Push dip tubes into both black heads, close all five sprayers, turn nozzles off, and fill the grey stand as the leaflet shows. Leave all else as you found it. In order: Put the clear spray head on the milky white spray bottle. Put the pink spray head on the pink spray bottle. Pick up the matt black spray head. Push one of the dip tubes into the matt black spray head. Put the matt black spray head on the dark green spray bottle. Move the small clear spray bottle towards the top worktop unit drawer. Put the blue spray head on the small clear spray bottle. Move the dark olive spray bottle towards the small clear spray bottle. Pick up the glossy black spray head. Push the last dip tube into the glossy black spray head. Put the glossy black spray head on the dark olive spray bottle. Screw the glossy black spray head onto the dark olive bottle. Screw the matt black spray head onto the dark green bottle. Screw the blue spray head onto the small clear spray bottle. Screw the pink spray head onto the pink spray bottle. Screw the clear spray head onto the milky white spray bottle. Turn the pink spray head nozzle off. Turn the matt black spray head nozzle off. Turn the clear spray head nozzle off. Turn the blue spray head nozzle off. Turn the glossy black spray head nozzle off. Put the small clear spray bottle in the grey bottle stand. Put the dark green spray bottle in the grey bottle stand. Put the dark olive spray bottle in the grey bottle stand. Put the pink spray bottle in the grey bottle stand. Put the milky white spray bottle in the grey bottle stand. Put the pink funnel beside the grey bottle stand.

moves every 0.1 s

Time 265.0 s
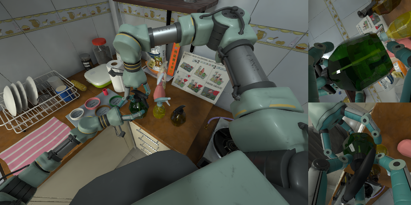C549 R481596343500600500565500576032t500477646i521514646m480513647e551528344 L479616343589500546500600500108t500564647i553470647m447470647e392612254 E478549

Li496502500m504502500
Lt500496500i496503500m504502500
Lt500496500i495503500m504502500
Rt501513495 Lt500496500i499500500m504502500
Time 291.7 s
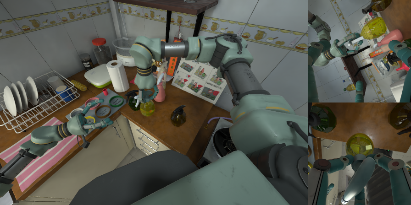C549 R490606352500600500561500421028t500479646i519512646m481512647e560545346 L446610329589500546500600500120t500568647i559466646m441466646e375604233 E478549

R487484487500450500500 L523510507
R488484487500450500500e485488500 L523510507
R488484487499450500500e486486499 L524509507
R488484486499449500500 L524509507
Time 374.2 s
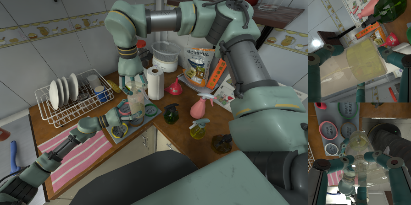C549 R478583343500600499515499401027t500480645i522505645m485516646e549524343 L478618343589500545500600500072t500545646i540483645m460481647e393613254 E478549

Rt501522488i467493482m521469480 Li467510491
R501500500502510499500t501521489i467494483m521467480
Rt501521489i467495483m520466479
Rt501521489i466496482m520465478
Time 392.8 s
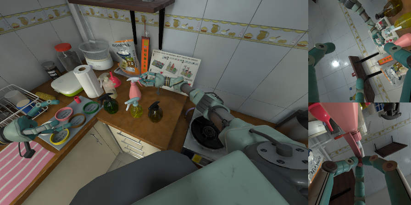C549 R480619406401500516490423436009t500488647i512507646m490506646e561600333 L410593314589500547500600500103t500560646i551470647m448471647e363586216 E478549

hold
Rm508496496
Rt500507496
Rt500508496
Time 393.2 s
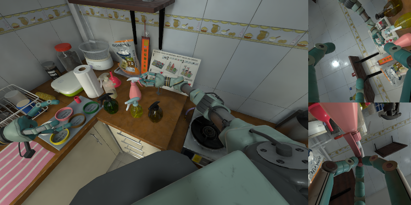C549 R480619406401500516490423437009t500489646i512507646m490506646e562600332 L410593314589500547500600500103t500560646i551470647m448471647e363586216 E478549

Ri490495495m508495495
R501497498498500501500m509495495
R501497498484500503500i490494494
R501497498467500505500i489494494
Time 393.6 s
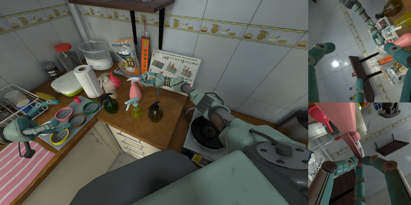C549 R480619406401499516491418444009t500489646i512507646m490506646e562600332 L410593314589500547500600500103t500560646i551470647m448471647e363586216 E478549

R501497498452500508500t500508496
R501497498444500509500
R501498498440500510500t500509496
R501498498439499510500
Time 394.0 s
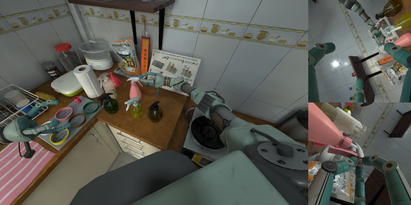C549 R480619406401500516501400505009t500489646i512507646m490506646e563599333 L410593314589500547500600500103t500560646i551470647m448471647e363586216 E478549

R501498498439499510500
R501498499440500510500
R501498498444500509500
R501498498448500509500
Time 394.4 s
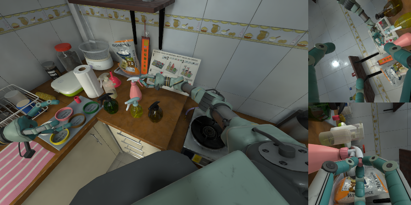C549 R480619406401500516511426567009t500489646i512507646m490506646e563597334 L410593314589500547500600500103t500560646i551470647m448471647e363586216 E478549

R501498498455500508500
R501497498461500507500
R501497498473500504500
R501498498i488496494m508493495
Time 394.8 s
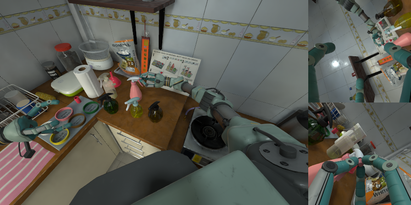C549 R480618406401500516515461591009t500489646i513506646m491508646e564596334 L410593314589500547500600500103t500560646i551470647m448471647e363586216 E478549

hold
Rt500508496i488498494m506493496
R501498498i486498493m507492495
hold
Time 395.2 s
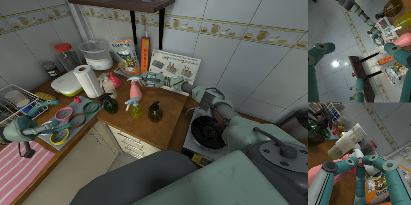C549 R480618406401500516515463592009t500489646i513506646m491508646e564595335 L410593314589500547500600500103t500560646i551470647m448471647e363586216 E478549

Rt500505498i492498497m504495498
Rt500501500i500499500m501500500
Rt500499500i501500500m499501500
Rt500497500i502501500m498501500
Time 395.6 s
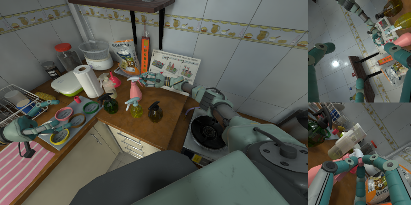C549 R480618406401500516515463592012t500488647i515506647m490509646e564595335 L410593314589500547500600500103t500560646i551470647m448471647e363586216 E478549

Rt500496499i503502499m497501499
Rt500492500i506504500m493503500
Rt500493500i503503500m494502500
hold
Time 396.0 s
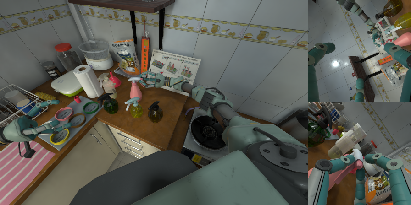C549 R480618406401500516515463592025t500480647i519510646m484511646e564595335 L410593314589500547500600500103t500560646i551470647m448471647e363586217 E478549

Rm497500500
hold
hold
hold
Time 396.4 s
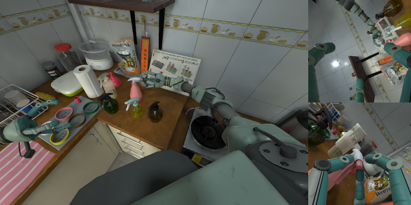C549 R480618406401500516515463592026t500479647i518510646m482511646e564595335 L410593314589500547500600500103t500560646i551470647m448471647e363586216 E478549

R509498497 L501505507497498498500t500493500i494504500m506503500
R518497495 L501512515493495496500t500488500i490506500m510505500
R526496493 L501517521491493495500i490506500m510505500
R528494492 L501518523490493494500t500493500i490506500m510505500
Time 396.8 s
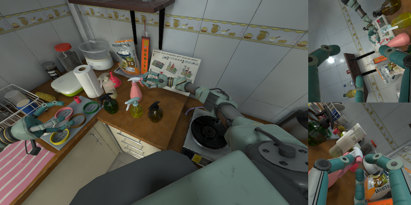C549 R485618405401500516515463592027t500479647i518510646m482511646e569595334 L409597320586500551505600493081t500548646i542476647m458476647e364588219 E478549

R531490490 L501518523490493494500t500496500i490506500m510506500
R532487488 L501519523490493494500t500492500i490506500m510506500
R534484487 L501519523490492494500t500489500i489506500m511506500
R534482486 L501519522490492493500t500488500i489506500m511506500
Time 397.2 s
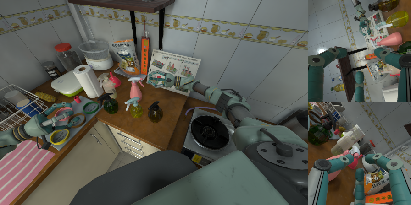C549 R496614402401500517515463592027t500479647i518510646m482511646e580594330 L409604328581500558513597482056t500538647i530483647m470483647e366592223 E478549

R535481485 L500519523490492493500t500488500i489506500m511506500
R535480484 L500519522491493493500t500488500i495503500m505503500
R535480485 L500519523491493493500t500493500i495503500m505503500
R534480485 L500519523491493493500t500495500
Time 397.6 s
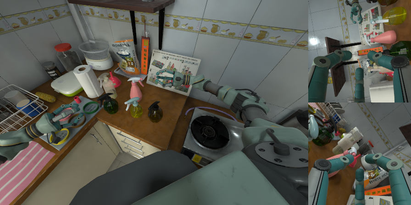C549 R507608397401500517515463591027t500479647i518510646m482511646e593590326 L409611336577500564523593473035t500526647i521488647m478487647e369596228 E478549

R534480485500499501500 L500519523491492492500t500498499i496503498m504503498
R534480484 L500519523491492492500t500493498i491505496m510506496
R534480484 L500519522491492492500t500499500i500499500m501500500
R534479484 L500519522492493492500t500500501i502498501
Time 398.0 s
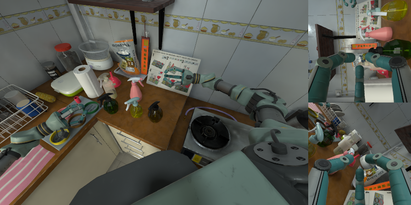C549 R519602392401499516515463592027t500479647i518510646m482511646e603585321 L408618345571500571534587466024t500522646i517490645m483490645e372600233 E478549

R534480484 L500519522492493492500
R534480485 L500519523492492491500
R534480485 L500519523492492491500
R532481485 L500518522493493491500m499500500
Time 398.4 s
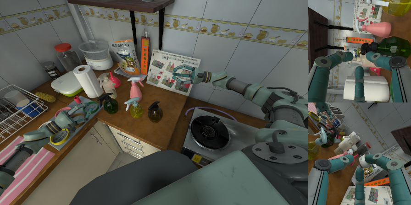C549 R530595388401499516515463592027t500479647i518510646m482511646e612579315 L408625353564500576546580461029t500523647i519488646m481489646e377604239 E478549

R523486489 L500512514495495494500
L500506507
hold
hold
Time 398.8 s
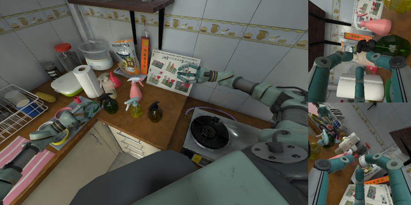C549 R535593386401499516515463592027t500479647i518510646m482511646e616575312 L408627356562500579550577460030t500523647i519488646m480489646e379606243 E478549

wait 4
R499498498
hold
R498498498
hold
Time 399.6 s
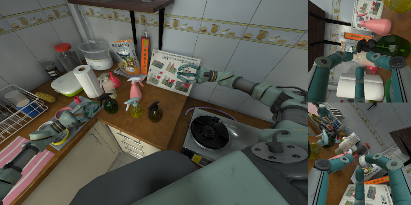C549 R535593386401499516515463592027t500479647i518510646m482511646e616575312 L408627356562500579550577460030t500523647i519488646m480489646e379606242 E478549

hold
hold
L509498511
L517497523
